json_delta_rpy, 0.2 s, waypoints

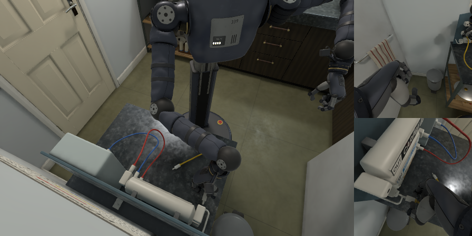R 630 -174 120, 50 14 -86, -52 -74 -42, 2, tips 18 34 106, 19 57 108, 7 46 62, -10 43 55, -22 42 51. L 381 328 228, 8 -41 -91, -100 0 -9, 20, tips 17 -23 106, 17 -71 108, 6 -44 74, -10 -40 66, -22 -39 59. Base. Camera 763 -276 855, -56 6 -83, 15 99 -4

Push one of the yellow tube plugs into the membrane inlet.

{"right": {"position": {"x": 7.4, "y": -6.4, "z": -0.6}, "rotation": {"roll": 0.6, "pitch": 1.0, "yaw": -1.5}, "grip": 0.00, "thumb": {"thumb_x": 1.3, "thumb_y": 12.6, "thumb_z": -7.1}, "index": {"index_x": 2.4, "index_y": -15.0, "index_z": -9.2}, "middle": {"middle_x": 0.0, "middle_y": 0.0, "middle_z": 0.1}, "ring": {"ring_x": -0.1, "ring_y": 0.1, "ring_z": -0.1}, "little": {"little_x": 0.3, "little_y": -0.1, "little_z": 0.1}}, "left": {"position": {"x": 0.0, "y": 0.0, "z": -0.2}, "thumb": {"thumb_x": 0.0, "thumb_y": -0.1, "thumb_z": 0.0}, "index": {"index_x": 0.0, "index_y": 0.1, "index_z": 0.0}, "middle": {"middle_x": 0.0, "middle_y": 0.3, "middle_z": 0.1}, "ring": {"ring_x": 0.0, "ring_y": -0.1, "ring_z": -0.3}, "little": {"little_x": 0.3, "little_y": -0.2, "little_z": -0.2}}}
